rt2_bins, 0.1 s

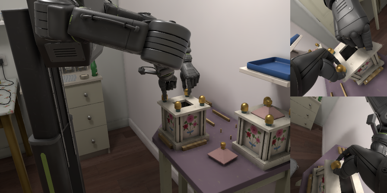R 349 54 176, 0 0 -100, 16 99 0, 9, tips 9 24 104, 15 54 105, 6 38 53, -8 36 47, -18 35 43. L 441 100 176, 0 0 -100, -36 93 0, 12, tips 13 -22 104, 13 -55 105, 5 -38 53, -8 -36 47, -18 -35 43. Base. Camera 352 -877 555, -8 92 -37, 100 6 -6

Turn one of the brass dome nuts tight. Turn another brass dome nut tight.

0 128 128 128 128 128 128 222 128 127 128 128 128 128 128 128 128 128 128 128 128 128 128 128 128 128 128 128 128 213 128 129 128 128 127 128 128 128 128 128 128 128 128 128 128 128 128 128
